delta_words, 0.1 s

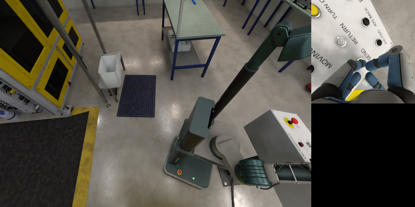R 964 775 -59, 9 99 -5, 24 -7 -97, 2, tips 0 0 157, 21 0 125, 0 21 125, -21 0 124. Base. Camera 985, -1 85 53, 100 1 0

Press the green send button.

R left 5 down 10 tipaway 0 open 1i500500500m500501500r499500500 B500500500
